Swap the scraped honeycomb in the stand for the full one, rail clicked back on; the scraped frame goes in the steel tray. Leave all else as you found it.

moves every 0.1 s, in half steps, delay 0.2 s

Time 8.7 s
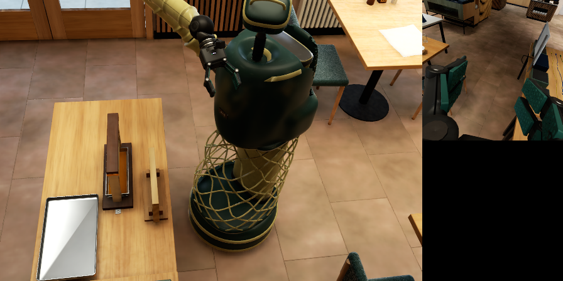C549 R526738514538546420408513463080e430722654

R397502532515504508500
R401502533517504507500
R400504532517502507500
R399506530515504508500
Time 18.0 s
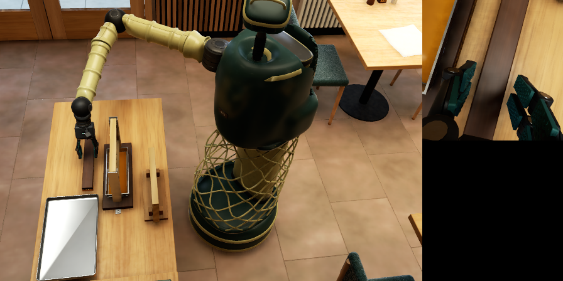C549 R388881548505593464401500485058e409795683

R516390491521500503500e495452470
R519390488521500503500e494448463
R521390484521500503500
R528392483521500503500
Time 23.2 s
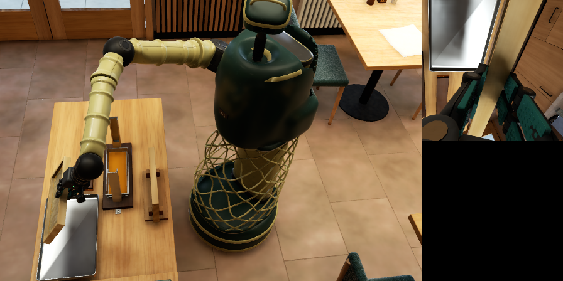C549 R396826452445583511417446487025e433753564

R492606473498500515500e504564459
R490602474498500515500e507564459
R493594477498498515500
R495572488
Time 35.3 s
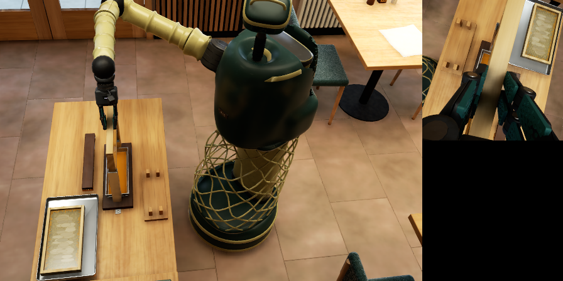C549 R424818531507592461401501485026e410770673

R503572500
R503566500
R503552500
R504536502
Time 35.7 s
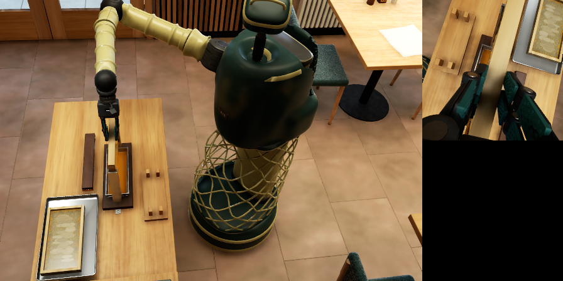C549 R424835530507592461401501485026e408777673

R504520502
R501510502
R501502502
hold
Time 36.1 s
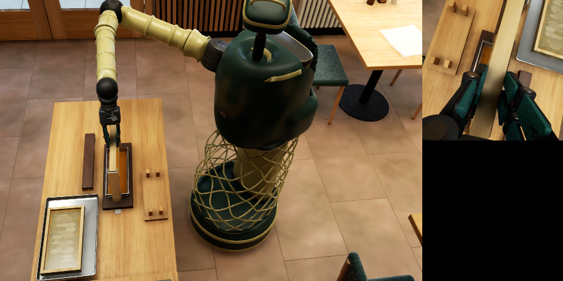C549 R424840530507592461401501485026e408779673

hold
R501500502500500500510
R500498500500500500512
hold
hold
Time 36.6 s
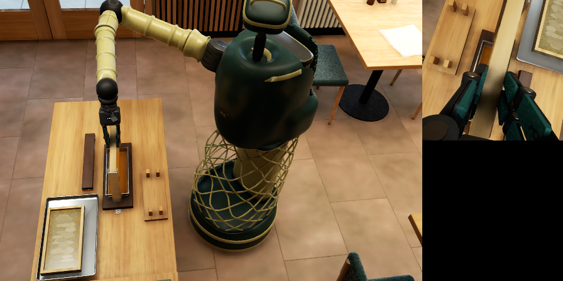C549 R424840531507592461401501485029e408779673

hold
R503498500500500500528
R503480500
R500458500
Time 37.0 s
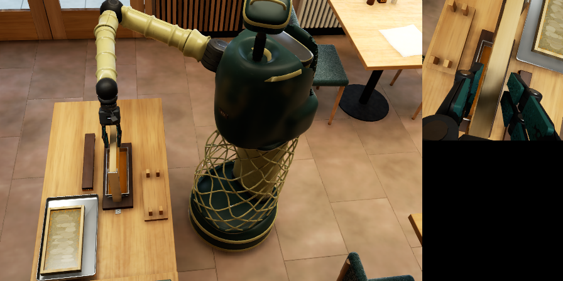C549 R424840531507592461401501485050e408779673

R488438505
R472428514e509486516
R444444528503500500500e510496526
R420474539e509512535
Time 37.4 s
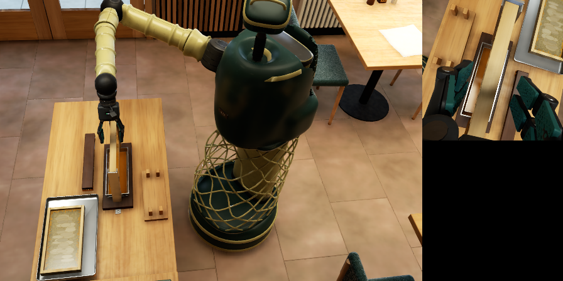C549 R422830532507592460401500485066e409776676

R411506541
R415534540
R431560534501500502500
R447580525
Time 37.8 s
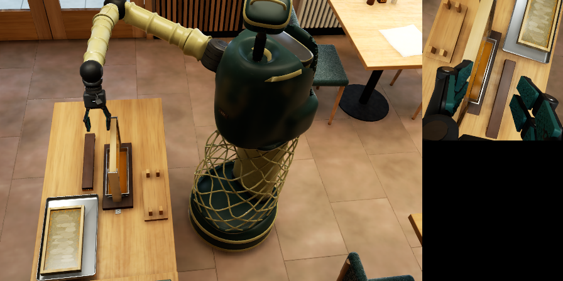C549 R403828541507592461401501485066e411780683

R461592519
R469598514501500502500
R477602513
R481602509e496538501
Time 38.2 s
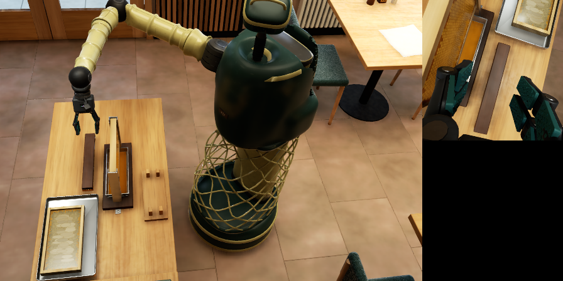C549 R394845545507592462401501484066e411786686

R485602508
R490602506
R491598505501500502500
R493588504
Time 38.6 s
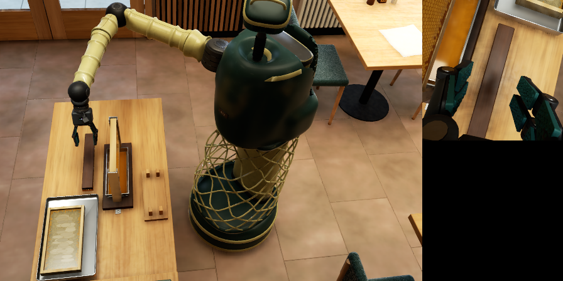C549 R389868548507592463401501484066e410794685

R496566501
R501542502
R501518502
R502504499
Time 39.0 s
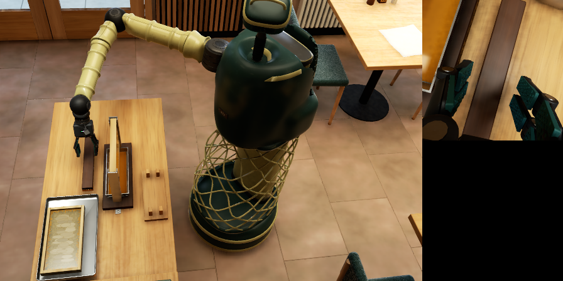C549 R388885548507593463401501484066e409798683

hold
hold
R500512500500500500494
R500526500
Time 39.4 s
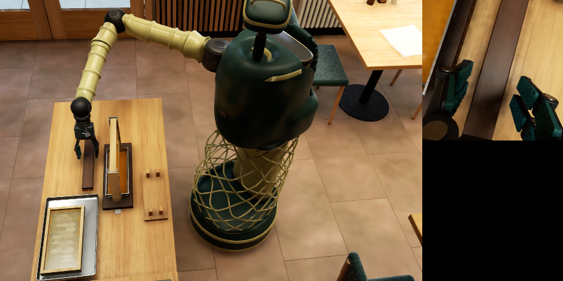C549 R388887548506593463401500484066e409798683

R499528498
R500524500
R503514500
hold
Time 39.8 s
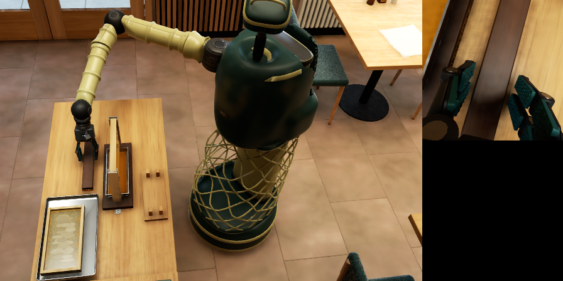C549 R387892548506593463401501484060e408800681

hold
R502500499500500500460
R500500500500500500460
R500498500500500500460
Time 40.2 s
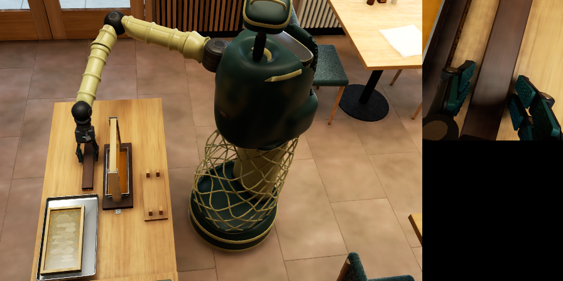C549 R388893548506593463401501484060e408800681

R502498499501500502460
R502498499500500500490
R502498499500500500490
R500498500500500500490
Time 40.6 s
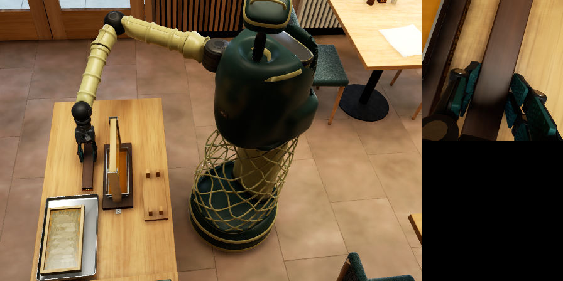C549 R388893548506593463401501484047e408800681

hold
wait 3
R502478499e502498506
R503454500e505490512
R506426498e506482516
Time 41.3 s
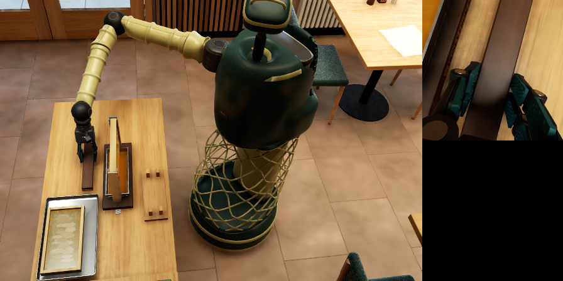C549 R388893548506593463401501484047e408800682

R509402495
R512394495
R513392494
R513390494500500500500
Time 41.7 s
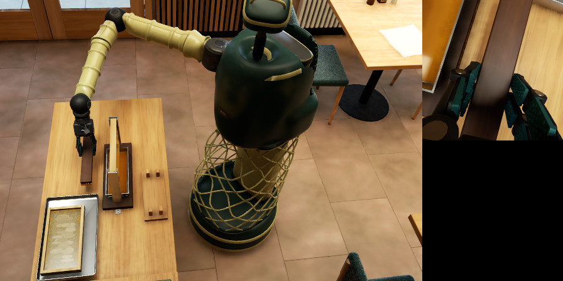C549 R389875548506593463401500484047e410794685

R515390492
R519390488e504474502
R523392487e503474497
R529394485
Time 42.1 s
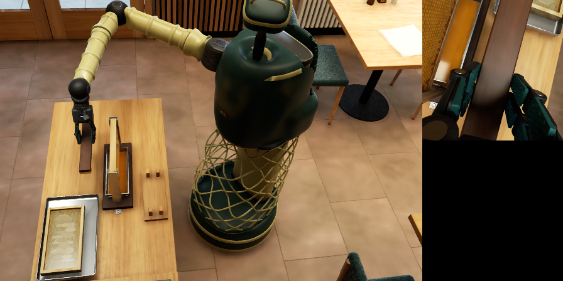C549 R392851547506593463401500484047e411787686

R539396481
R554410474
R570428468
R583458461
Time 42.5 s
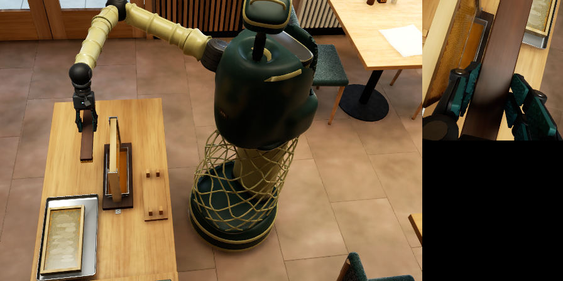C549 R399829543506593463401500484047e411779684

R593488458
R583520461499500498500
R564540470
R536544484e491516484
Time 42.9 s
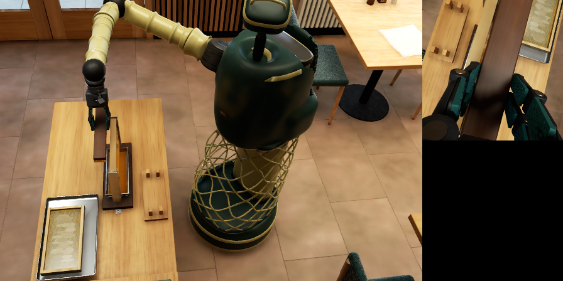C549 R417823535505593463401500485047e410773676

R512538495
R501522502
hold
hold
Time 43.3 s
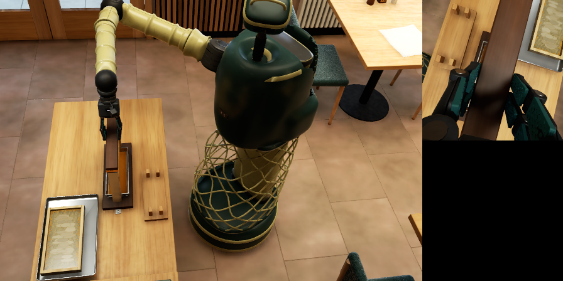C549 R424832532506593463401501485047e408776674

hold
R499502498
R499506498
R502510499
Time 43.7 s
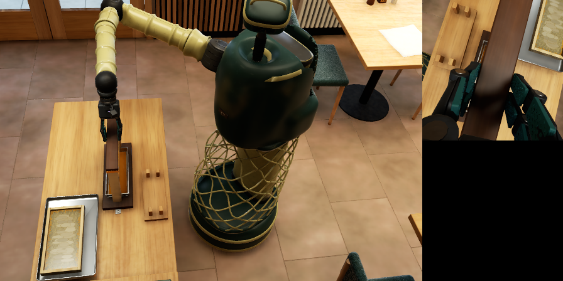C549 R424832532506593463401500485047e408776674

R502510499
R502512499
R502514499
R503516500
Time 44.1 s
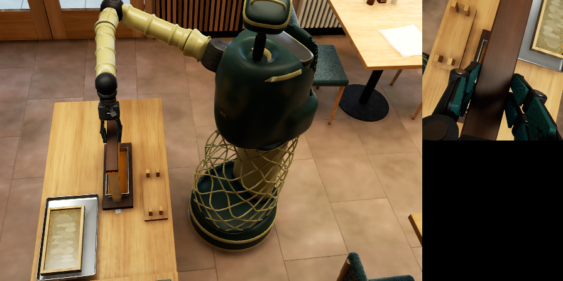C549 R424834532506593463401500485047e408777673

R502518499
R502522499
R500528500
R500528500
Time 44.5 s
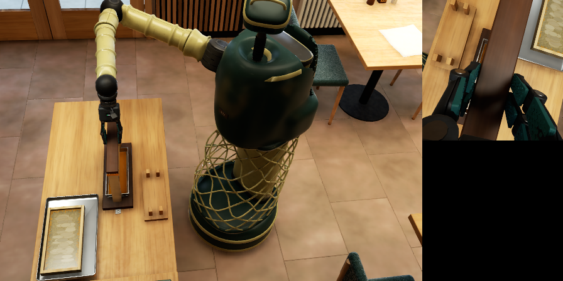C549 R424836532506593463401500485047e408777673

R502526499
R502524499
hold
R502520499
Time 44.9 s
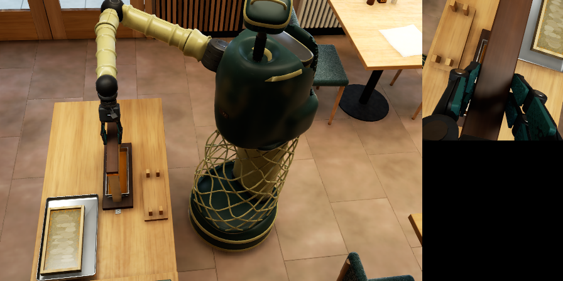C549 R424837532506592461401500485047e408778674

R500508500502500499500
R500496500500500500500
R501492502
hold
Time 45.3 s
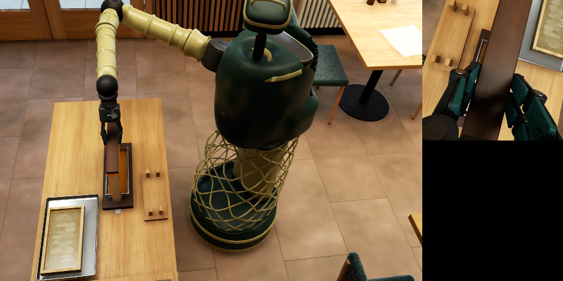C549 R424837532506592461401500485047e408778674

hold
R502496499500500500510
R500498500500500500513
hold
R500500500500500500520
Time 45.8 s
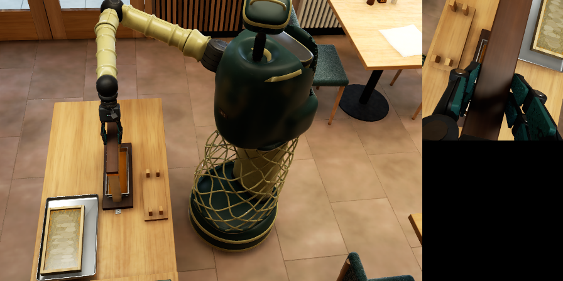C549 R424837532506592461401500485056e408778674

R502484499
R503462500
R505438503
R511422509501502504500e508476509
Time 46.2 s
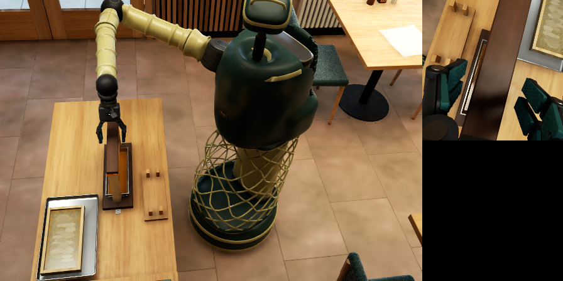C549 R424834532506592461401500485080e409776675

R527422524502502511500
R543430540502502517500
R551440549503504521500
R549452547503504521500
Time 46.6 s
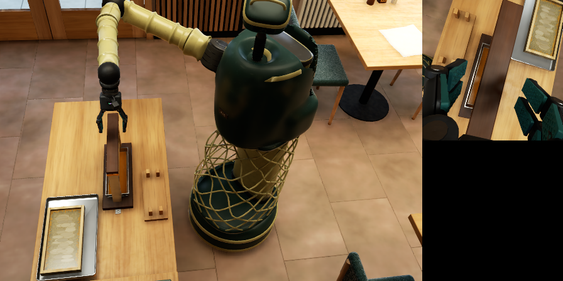C549 R428818536500592461401494486080e412770679

R539468535502504517500
R525480523501502510500
R512492511
R504498502501500502500
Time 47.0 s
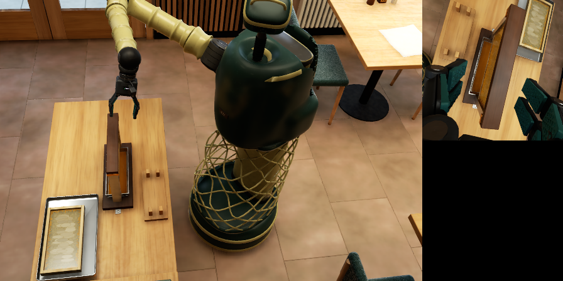C549 R437809546485591462403479489080e415765684

hold
hold
hold
R500500500
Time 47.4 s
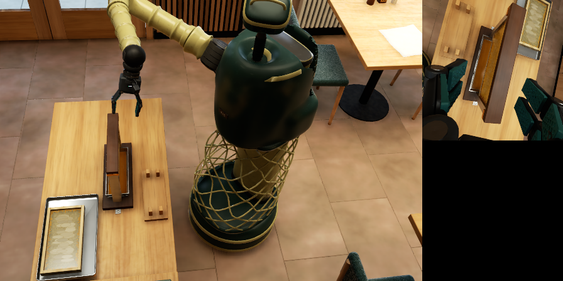C549 R438808546484591463403479489080e415764684

hold
hold
hold
hold
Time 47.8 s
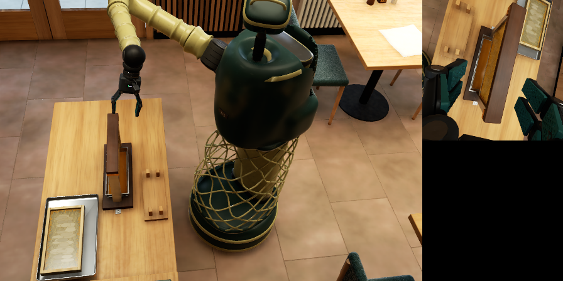C549 R438808546484591463403479489080e415764684

hold
hold
hold
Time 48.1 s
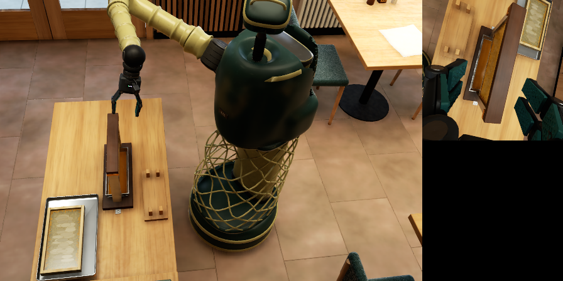C549 R438808546484591463403479489080e415764684

hold
hold
hold
hold
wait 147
done
